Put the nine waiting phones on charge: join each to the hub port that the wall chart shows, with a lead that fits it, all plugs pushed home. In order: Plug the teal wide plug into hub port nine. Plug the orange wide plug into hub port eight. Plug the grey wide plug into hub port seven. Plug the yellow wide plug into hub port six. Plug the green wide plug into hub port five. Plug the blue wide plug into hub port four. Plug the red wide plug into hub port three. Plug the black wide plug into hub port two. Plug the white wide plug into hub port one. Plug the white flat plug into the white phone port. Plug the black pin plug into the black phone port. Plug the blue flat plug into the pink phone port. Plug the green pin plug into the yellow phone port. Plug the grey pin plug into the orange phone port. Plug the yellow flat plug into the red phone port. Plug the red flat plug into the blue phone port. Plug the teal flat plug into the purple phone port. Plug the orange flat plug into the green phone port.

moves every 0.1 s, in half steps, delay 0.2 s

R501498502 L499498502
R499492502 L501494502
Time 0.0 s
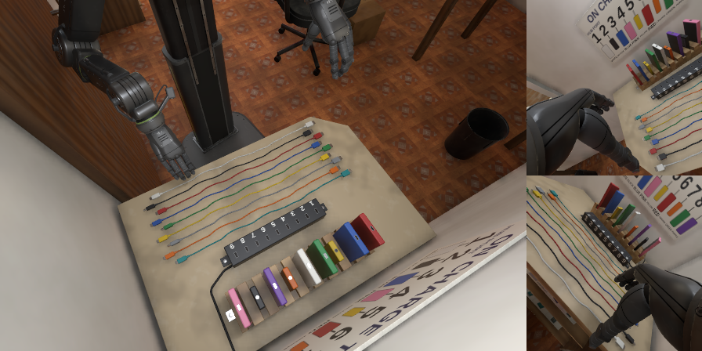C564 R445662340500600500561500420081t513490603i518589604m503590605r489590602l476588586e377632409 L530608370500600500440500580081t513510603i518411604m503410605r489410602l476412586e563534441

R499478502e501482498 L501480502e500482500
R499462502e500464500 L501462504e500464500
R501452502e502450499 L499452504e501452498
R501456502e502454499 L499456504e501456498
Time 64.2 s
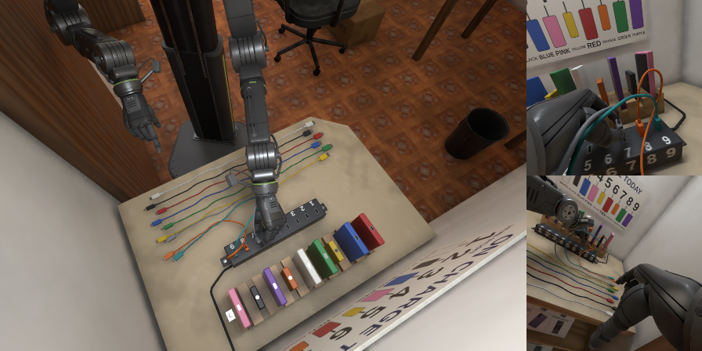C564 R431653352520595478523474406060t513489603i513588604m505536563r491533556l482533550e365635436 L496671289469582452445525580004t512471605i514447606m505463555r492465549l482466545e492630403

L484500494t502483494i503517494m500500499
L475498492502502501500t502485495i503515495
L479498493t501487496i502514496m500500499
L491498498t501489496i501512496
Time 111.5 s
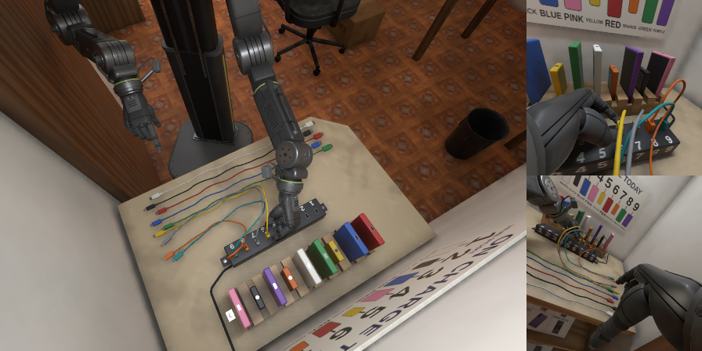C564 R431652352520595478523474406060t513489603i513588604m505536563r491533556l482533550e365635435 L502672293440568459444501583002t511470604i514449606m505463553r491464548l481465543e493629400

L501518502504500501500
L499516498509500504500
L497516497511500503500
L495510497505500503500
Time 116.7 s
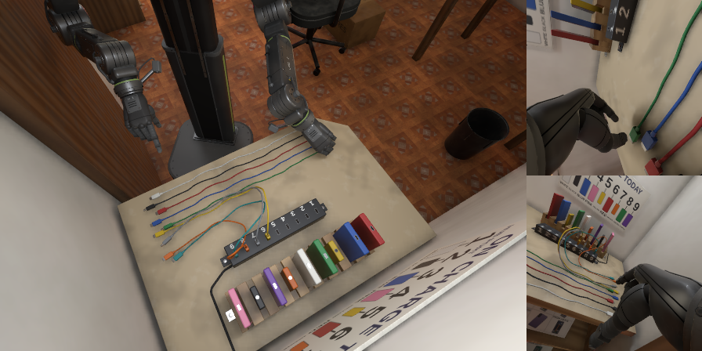C564 R431653352520596478523474406060t513489603i513588604m505536563r491533556l482533550e365635435 L545678359555579528454500589012t513478604i513444605m506463562r491466555l482468550e507630442

hold
hold
hold
L499512502
L499526502500502500500
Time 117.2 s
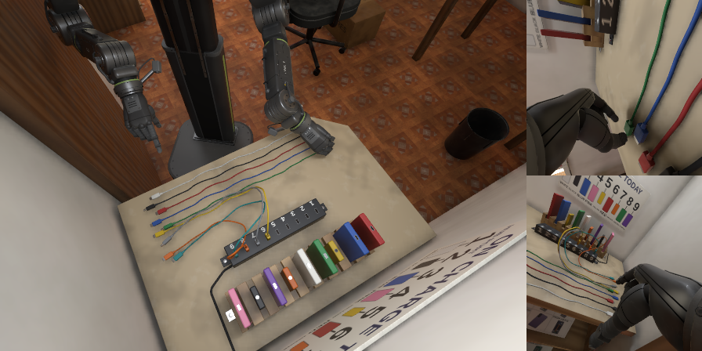C564 R431653352520596478523474406060t513489603i513588604m505536563r491533556l482533550e365635435 L546681361560574531454500589012t513478604i513444605m506463562r491466555l482468550e506630441

L499532502
L499526502
L499516502t501500501
Lt504500501
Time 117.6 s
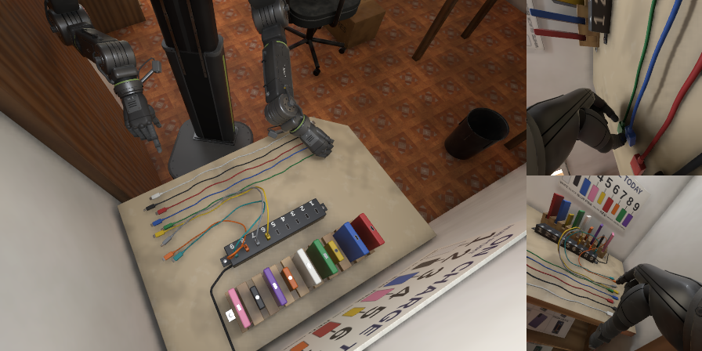C564 R431653352520596478523474406060t513489603i513588604m505536563r491533556l482533550e365635435 L546685361560574531454500589012t510478604i513444605m506463562r491466555l482468550e505630441

Lt505499501i500501501
Lt505495501i501503501
Li501504500
L499508504501500502500t505494500i501506500
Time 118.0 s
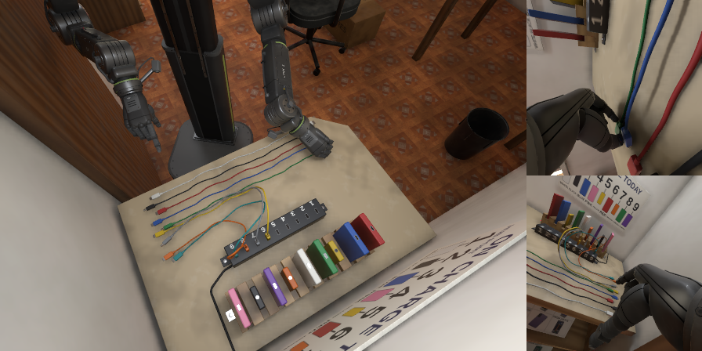C564 R431652352520595478523474406060t513489603i513588604m505536563r491533556l482533550e365635435 L546686361560574530455500589011t508477604i512444605m506463562r491466555l482468550e505631440

L499508504t505493500i501507500
L499508504t504494500
Lt504496499i501506498
Lt504492497i502511496m500500498r500500499l500499499
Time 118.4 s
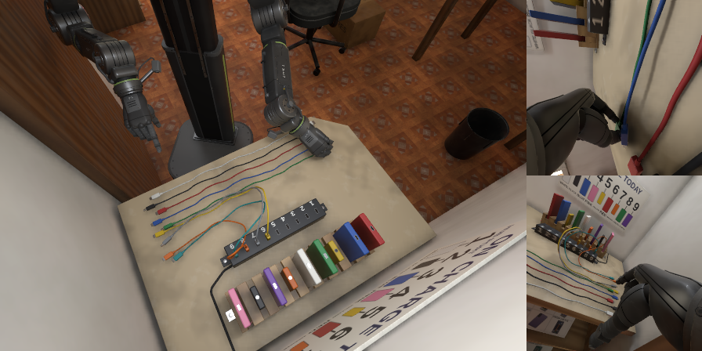C564 R431653352520595478523474406060t513489603i513588604m505536563r491533556l482533550e365635435 L546685361560574530455501589005t509471605i512446607m506463562r491466555l482468550e505631440

Lt505488495i503515494m500500497r500500497l500500498
Lt504489497
Li503516495m500500497l501500498
L499502504t503490497r500500498l501500498
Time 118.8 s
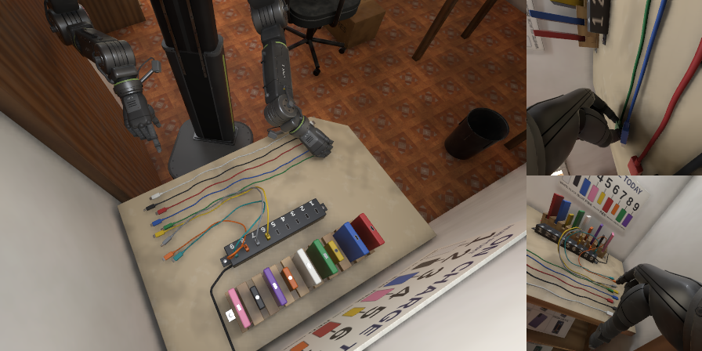C564 R431653352520595478523474406060t513489603i513588604m505536563r491533556l482533550e365635435 L546686361560574530455501589003t510470604i513446606m506463560r491466553l482467549e505631440

L499494504
L499480504m500500497r500500498l500500498
L499468504
L499470502t502489496i501512496r500500498l500500498
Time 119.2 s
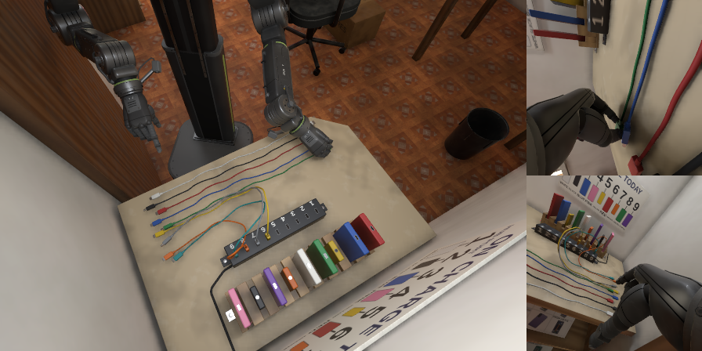C564 R431653352520596478523474406060t513489603i513588604m505536563r491533556l482533550e365635435 L546685361560574530455500589003t510471604i513447606m506463557r492466551l483467547e505631441

Lt502495499i500504499m500500498r500499498l500499498
Lt502498500i500501500
Lt501504502i499496502m499501508r500500506l500500506
Lt500499502i499500502l500501506
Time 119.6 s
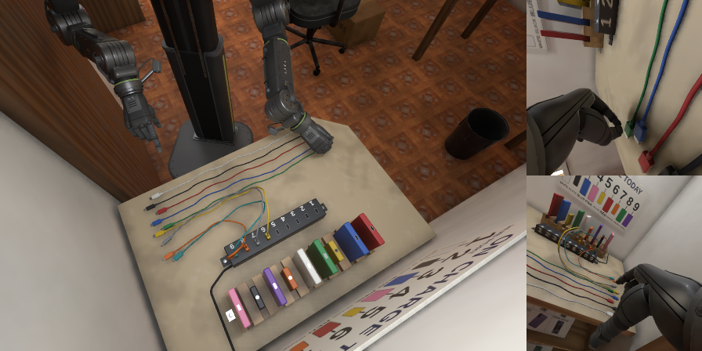C564 R431653352520595478523474406060t513489603i513588604m505536563r491533556l482533550e365635435 L546681361560574531455500589000t512465603i514456604m506463554r492466549l482467544e506630442

Lt500498501i500501501
Lt500508500i499493500
Lt500512499i499490499
Li499490500
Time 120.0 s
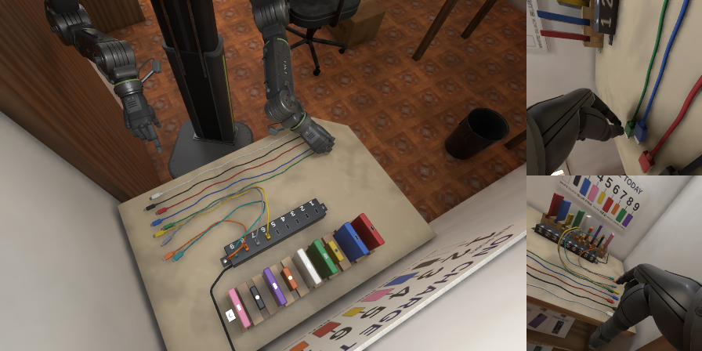C564 R431653352520596478523474406060t513489603i513588604m505536563r491533556l482533550e365635435 L546681361560574531455500589000t512466605i514454606m505464562r492466555l482467550e506630442

L499498502t500506500
hold
hold
hold
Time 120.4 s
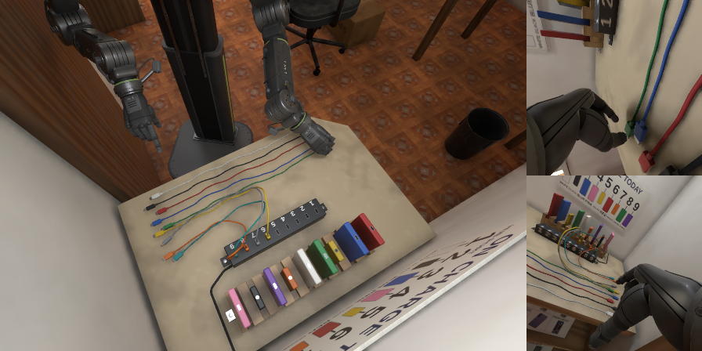C564 R431653352520596478523474406060t513489603i513588604m505536563r491533556l482533550e365635435 L546681361560574531455500589012t512478605i513444606m505464563r492466555l482467550e506630442

hold
L495498505500502500500
L494498508500504500500
hold
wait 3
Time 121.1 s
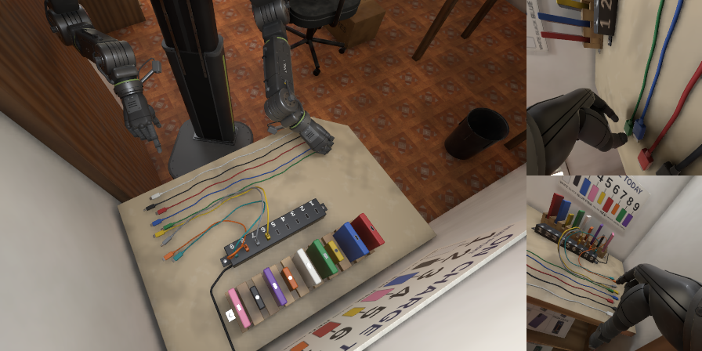C564 R431653352520596478523474406060t513489603i513588604m505536563r491533556l482533550e365635435 L546681362560574530456499590012t512478605i513444606m505464563r492466555l482467550e506630443

L499512502
L499524502
L499530502498500501500
L498526501
hold
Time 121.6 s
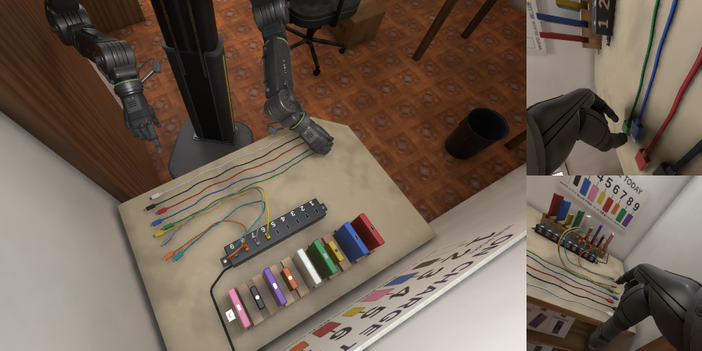C564 R431653352520596478523474406060t513489603i513588604m505536563r491533556l482533550e365635435 L546683362560574530456500590012t512478605i513444606m505464563r492466555l482467550e506630443

L497508503t503500500
Lt504496500i501503500
Lt504494500i501506500
hold
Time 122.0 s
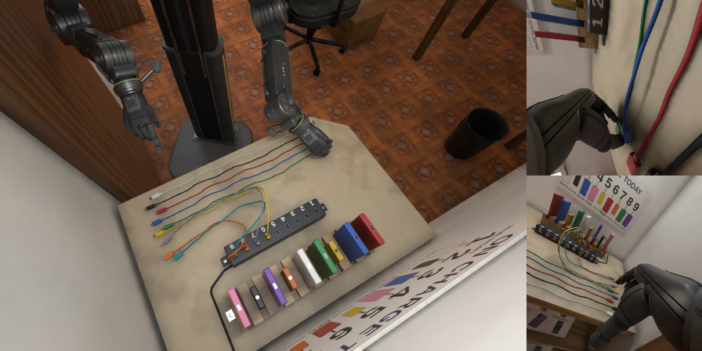C564 R431652352520595478523474406060t513489603i513588604m505536563r491533556l482533550e365635435 L546686362560574529456500590012t509478604i512444605m505464563r492466555l482467550e505630442

Lt504495500i501508499
Lt503495500i501509499
Lt503496500i501509499
Lt503500500i501506499
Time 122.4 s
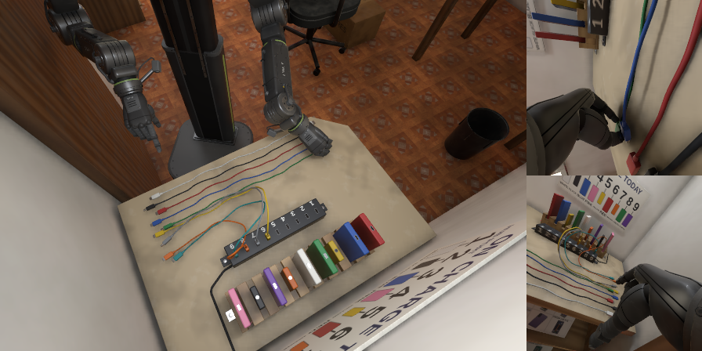C564 R431653352520595478523474406060t513489603i513588604m505536563r491533556l482533550e365635435 L546685362560574529456501590007t510473604i512445606m505464563r492466555l482467550e505630442

Lt502495499i502510497m500500499
Lt502491497i502515495m500500497r500500498l501500498
Lt502489496i503517494
Lm500500497r500500498
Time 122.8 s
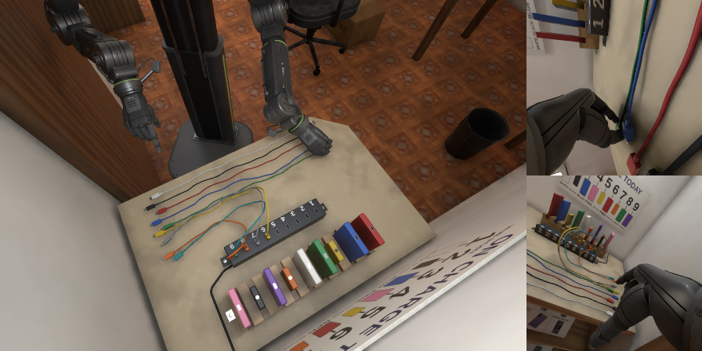C564 R431653352520595478523474406060t513489603i513588604m505536563r491533556l482533550e365635435 L546685361561574528456501590005t511472604i512446607m505464563r492466555l482467550e505630442

L497500505t501490497i503518494m500500497r500500498l501500498
L497492505r500500498
L499480504m500500497r500500498l500500498
L501468502
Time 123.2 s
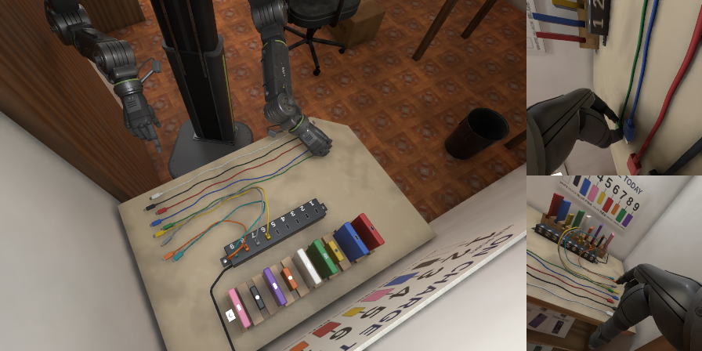C564 R431653352520595478523474406060t513489603i513588604m505536563r491533556l482533550e365635435 L546685361560574528456501590003t511470604i512446606m505463559r492466553l483467548e505630442

L499472502t502491497i502510497m500500497r500500498l500500498
L499482502t502494498i501507498r500500498l500499498
Lt502492498r500499499l500499499
Lm500499500l500499500
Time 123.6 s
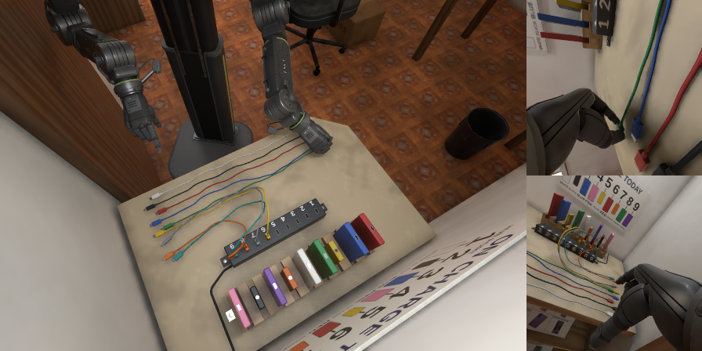C564 R431653352520596478523474406060t513489603i513588604m505536563r491533556l482533550e365635435 L546682362560575529456500590004t510473605i513449606m505463556r492466551l482467546e505630443

Lm500500501
hold
hold
L493482491494500510500
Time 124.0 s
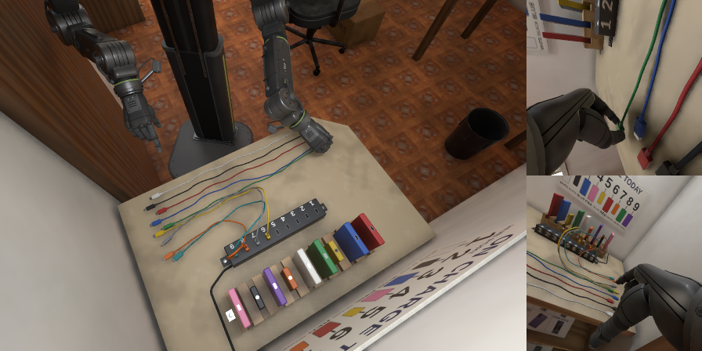C564 R431653352520596478523474406060t513489603i513588604m505536563r491533556l482533550e365635435 L546681362560575529456500590005t511473605i513449606m505463555r492465550l482466545e506630443

L488468480488498522500e515494500
L480460464482498532500
L474464451480498539500
L469468440478500539500
L465474435478500539500
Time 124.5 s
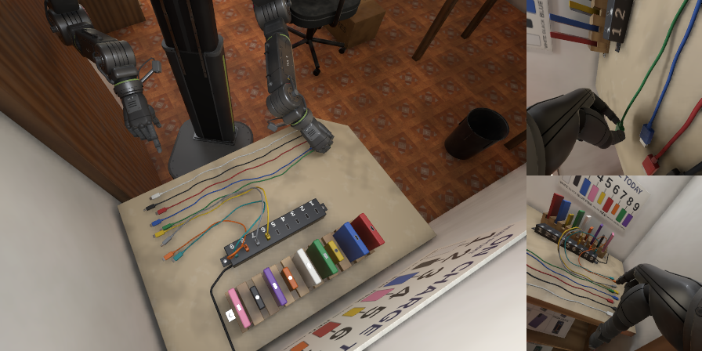C564 R431653352520596478523474406060t513489603i513588604m505536563r491533556l482533550e365635435 L544678359552582525455500590005t511473605i513449606m505463556r492465550l482466545e507629443

L464476431476498540500
L462480432478498541500
L462480430478498541500
L462482430478498539500t500492498i501507498
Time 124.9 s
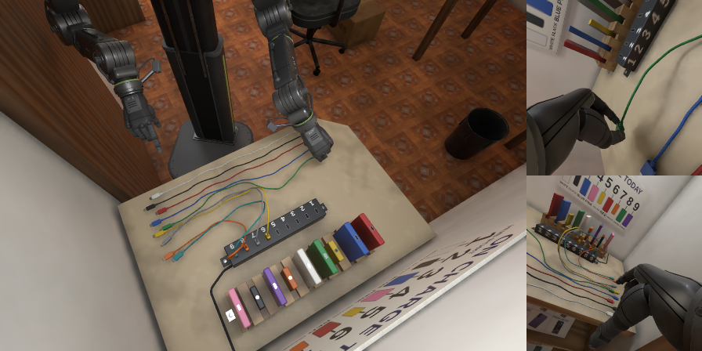C564 R431653352520596478523474406060t513489603i513588604m505536563r491533556l482533550e365635435 L538674347531594515455501589005t511473605i513449606m505463556r492465550l482466545e507630437

L462484430476498540500t500490498i501508498
L462484430476498540500t501489497i502509497
L463484427476498540500t502488497i502511497m500499499r500499499l500499499
L463484427478498539500t502488496i502513496m500499498r500499498
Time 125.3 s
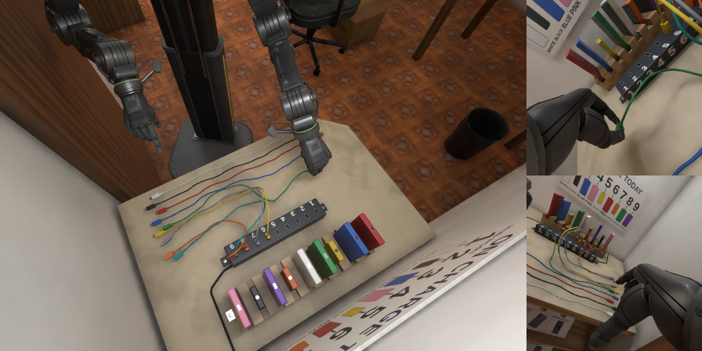C564 R431653352520596478523474406060t513489603i513588604m505536563r491533556l482533550e365635435 L531671335508600503453501588005t510473605i513449606m505463556r492465550l482466545e506631429

L461484428478498541500t503487496l500499499
L462484430478498541500t503486495i502514495m500500498l500500499
L462484430476498540500t503487496r499499499l500500499
L464486429476498540500
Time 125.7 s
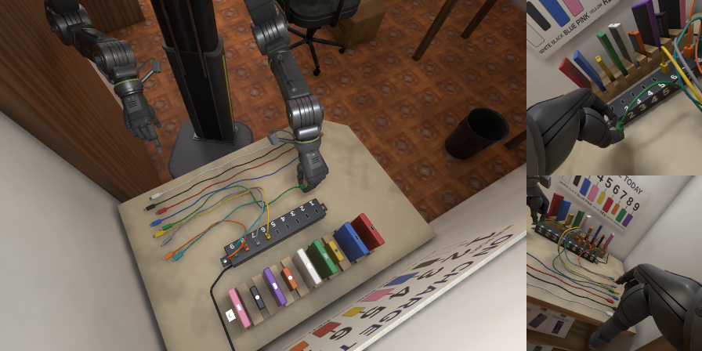C564 R431653352520596478523474406060t513489603i513588604m505536563r491533556l482533550e365635435 L523669322484598491452501588004t510472604i513449606m505462554r492464548l482465544e504631420

L462488432476498540500
L463492434478498539500
L464498437478498539500
L467504441478498539500
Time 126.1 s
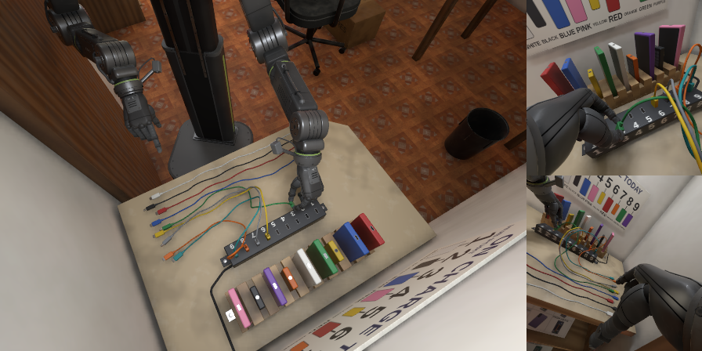C564 R431653352520596478523474406060t513489603i513588604m505536563r491533556l482533550e365635435 L516667309461590478451500587004t510472604i514449606m505462553r491464547l482465543e502630411

L474514451479498537500
L480522464481498535500
L489518482486498523500
L494510493
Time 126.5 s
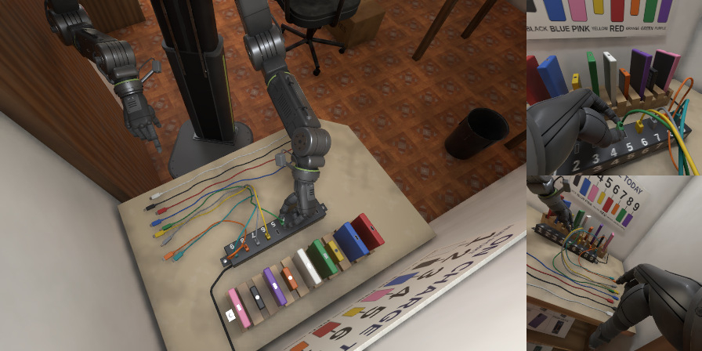C564 R431653352520596478523474406060t513489603i513588604m505536563r491533556l482533550e365635435 L510667298442575468450499587004t510472604i514449606m505462553r491464547l482465543e500628403

hold
Lt503490497i501509497
Lt503494498i500506498m500500501
Lt503493498m500500502r500501501l501500501
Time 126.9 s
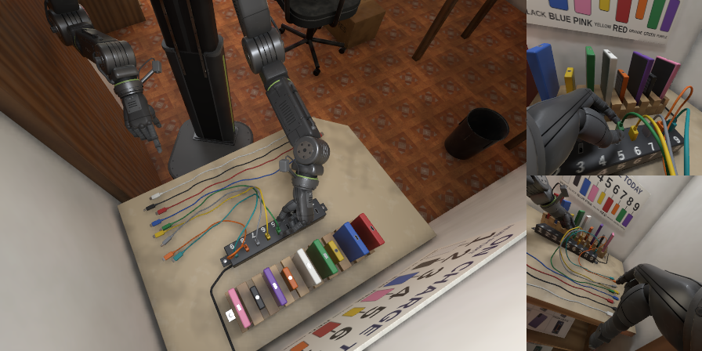C564 R431653352520596478523474406060t513489603i513588604m505536563r491533556l482533550e365635436 L509669295435566463450499586004t510472604i514449606m505462553r491464547l482465543e499627400

Lr500501502l501501502
Lm500500502
hold
hold
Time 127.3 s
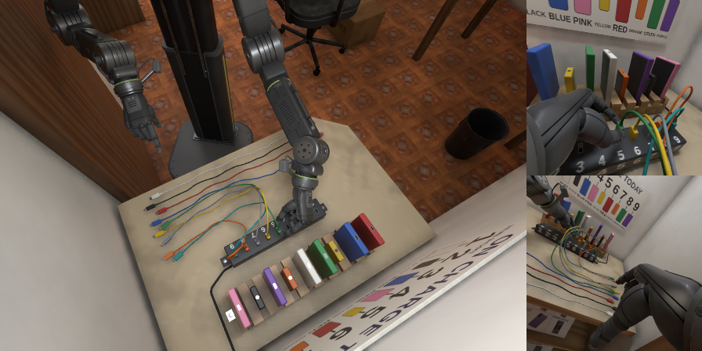C564 R431653352520596478523474406060t513489603i513588604m505536563r491533556l482533550e365635436 L509669295435566463450499586005t511472604i513448606m505463554r491465548l482465544e499627400

hold
hold
hold
L499498504
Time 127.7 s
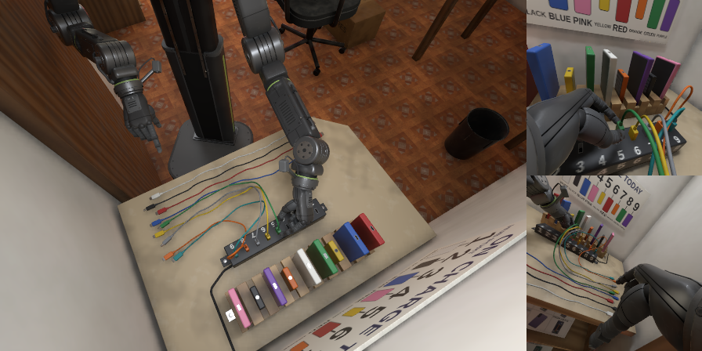C564 R431653352520596478523474406060t513489603i513588604m505536563r491533556l482533550e365635436 L509669295435566463450499586005t511472604i513448606m505463555r491465549l482466545e499627400

L500502506
L498506509499498502500
L498508509
L498508507499496502500
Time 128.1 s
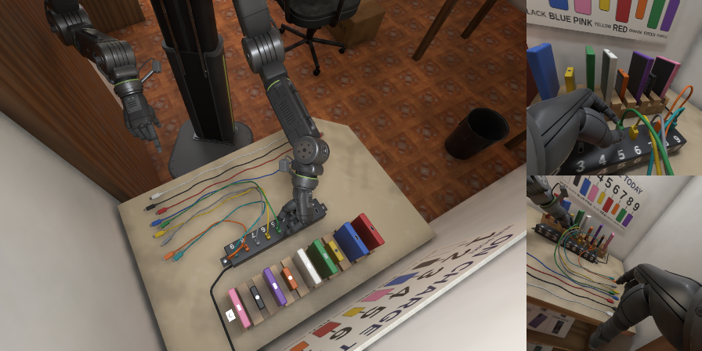C564 R431653352520596478523474406060t513489603i513588604m505536563r491533556l482533550e365635435 L509669295435566463450499586005t511472604i513448606m505463555r491465549l482466545e499627400

L497506505500488500500
L497504505500480500500
L497502503500492500500t500492498i501508498
L498502501500512500500t499491497i501510497
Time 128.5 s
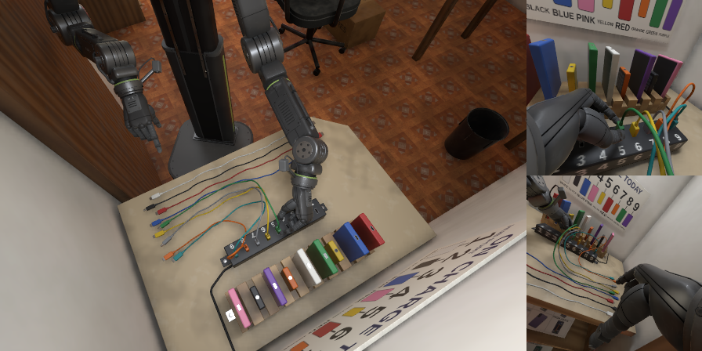C564 R431653352520596478523474406060t513489603i513588604m505536563r491533556l482533550e365635435 L509671296435565461447499585005t512472604i513448606m505463555r491465549l482466545e499628401

L499504498500528500500t500490497i502511497m500500499r500500499
L501504498500530500500t500489496i502512496l500499499
L500504500500512500500t500488496i502514496m500500498r500499498
L497502503500492500500t500487496l500499499
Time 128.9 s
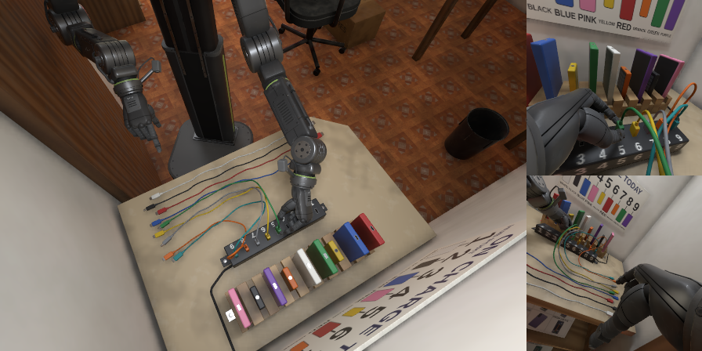C564 R431653352520595478523474406060t513489603i513588604m505536563r491533556l482533550e365635435 L509671296435565462449499586004t512472604i513448606m505463555r491465549l482466545e499627401

L495500505500486500500l500500499
Li502514495
L497502503500496500500
hold
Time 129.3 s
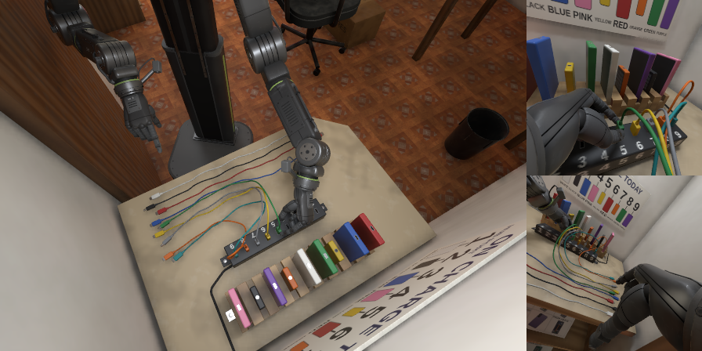C564 R431653352520596478523474406060t513489603i513588604m505536563r491533556l482533550e365635435 L509671296434565463450499587004t511471604i513448606m505463553r491464548l482465543e500627400

hold
hold
hold
L494502502500490500500t503478491i504522491
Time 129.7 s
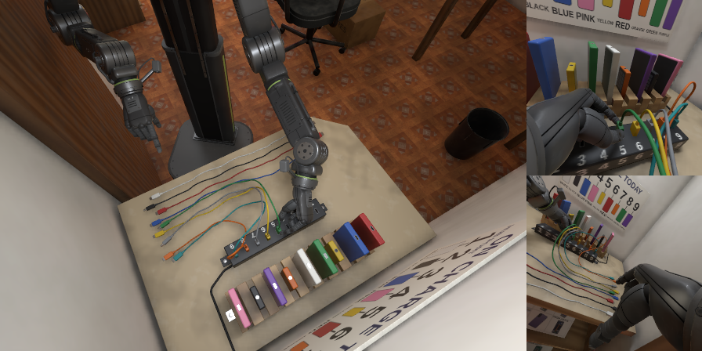C564 R431653352520596478523474406060t513489603i513588604m505536563r491533556l482533550e365635435 L509671296435565462449499586004t510472604i513449606m505463553r491464547l482465543e500627401

L490504503500480500500t505468483i506531483
L491506505499480498500t506466481i507534481
L490508503
L493512504497496497500t505468482i506534480
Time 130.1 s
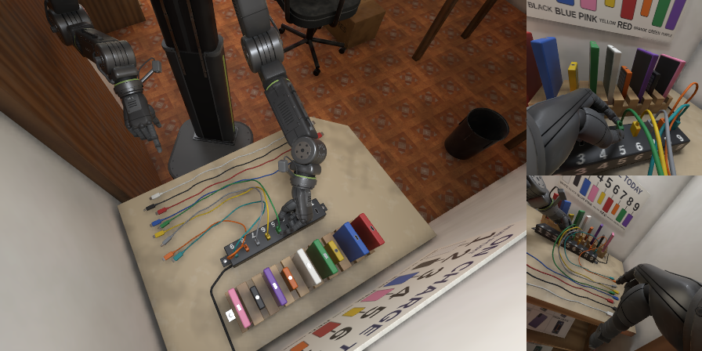C564 R431653352520596478523474406060t513489603i513588604m505536563r491533556l482533550e365635435 L509672296436565459445499584003t510471604i514449606m505463553r491464547l482465543e498628402

L495516504495500497500
L499518504498500499500
L499518502505500503500
L498516499509500504500
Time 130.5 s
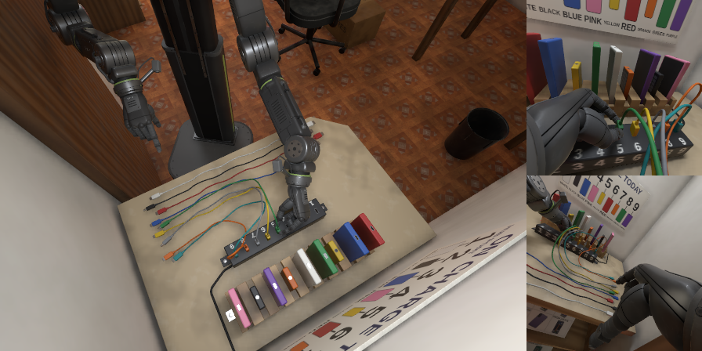C564 R431653352520595478523474406060t513489603i513588604m505536563r491533556l482533550e365635435 L508672296440565454441502581002t510469603i514448606m505463553r491464547l482465543e496629403

L495516497512502505500
L493516498504502501500
L494510500499500498500
L494510502497500497500
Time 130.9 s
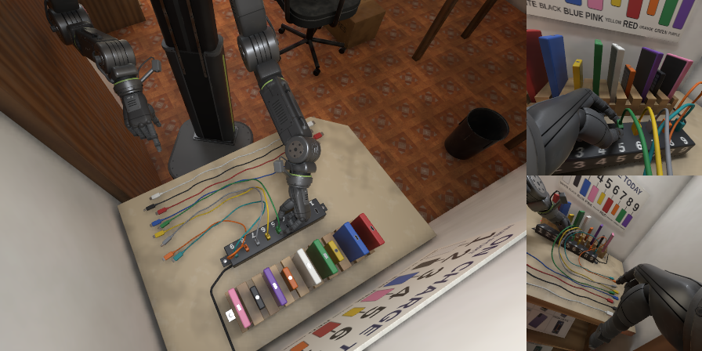C564 R431652353520595478523473406060t513489603i513588604m505536563r491533556l482533550e365635435 L508673296439565456441499580002t510469603i514448606m505463553r491464547l482465543e497629402

L495510504
Lt506469483i506535480
hold
hold
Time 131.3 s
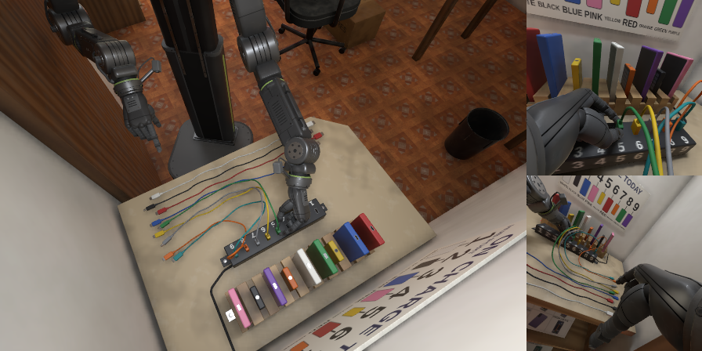C564 R431652352520595478523474406060t513489603i513588604m505536563r491533556l482533550e365635435 L508674296439565455440500580002t510469603i514448606m505463553r491464547l482465543e496629402

L497504503t505474488i505530485m500499499r500500499
L499500502t503482493i503522491m500500499
L499498502t501494498i501508498m500501500r500499500
Lt500500499i501500500m500501501r500500501
Lt500501500i501499500
